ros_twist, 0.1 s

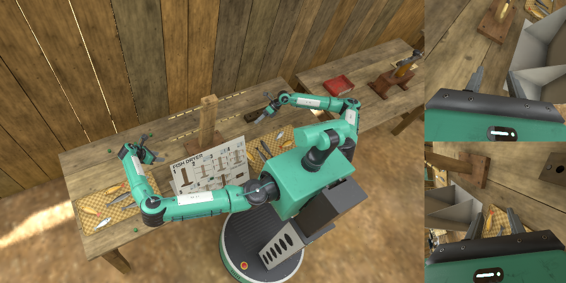R 534 -138 132, 0 72 -69, 42 -63 -65, 48. L 543 486 152, 0 -71 -71, -95 -22 23, 48. Base. Camera -208 678 1481, 45 -31 -84, -47 -88 8

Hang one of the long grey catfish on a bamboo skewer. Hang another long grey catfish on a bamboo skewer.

right_twist: {linear: {x: -0.010, y: 0.018, z: 0.009}, angular: {x: -0.03, y: -0.02, z: 0.00}}
right_gripper: {position: 0.048}
left_twist: {linear: {x: -0.011, y: 0.018, z: -0.004}, angular: {x: -0.03, y: -0.02, z: 0.00}}
left_gripper: {position: 0.048}
cmd_vel: {linear: {x: -0.132, y: 0.173}, angular: {z: 0.00}}
